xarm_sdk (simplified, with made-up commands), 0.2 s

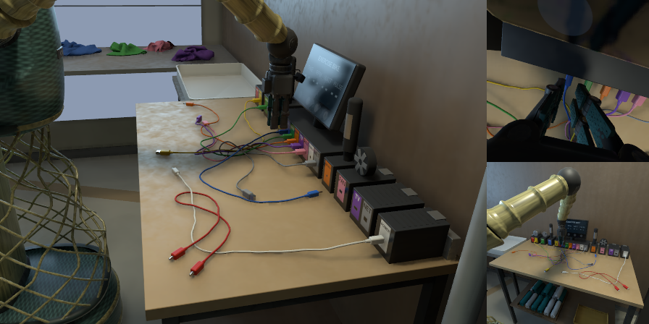R 841 -191 73, 0 0 -100, 9 -100 0, 21. Base. Camera 565 -1401 523, 13 89 -43, 99 -13 2
arm.set_servo_cartesian([841.0, -191.3, 73.1, 179.8, 0.3, 5.2])
arm.set_gripper_position(161)
base.move(0.0, 0.0, 0.0)

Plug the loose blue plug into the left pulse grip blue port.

arm.set_servo_cartesian([820.3, -223.4, 94.9, 179.8, 0.3, 7.1])
arm.set_gripper_position(211)
base.move(0.1, 0.0, 0.0)
